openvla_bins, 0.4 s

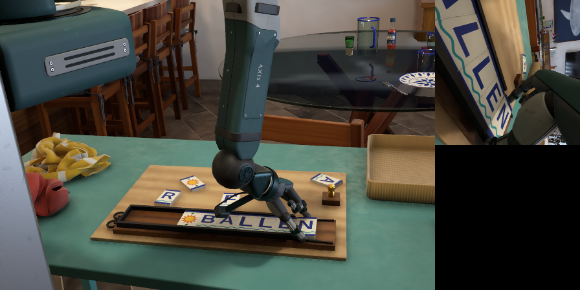R 176 162 1003, 62 77 15, 28 -39 88, 45, tips 15 6 124, 15 87 125, 7 45 66. Base. Camera 590, -7 -92 -39

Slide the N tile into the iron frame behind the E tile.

128 128 128 128 128 128 144 128 119 128 127 137 128 128 127 130 128 128 128
